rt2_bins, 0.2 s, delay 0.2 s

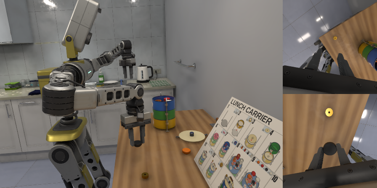R 335 -318 103, 0 -1 -100, -92 -40 1, 35. L 310 280 279, 1 0 -100, 72 -69 0, 43. Base. Camera 330 -1062 481, 4 97 -24, 100 -6 -6

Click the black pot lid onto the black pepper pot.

0 145 168 147 127 128 92 196 128 128 128 128 128 128 155 128 128 128
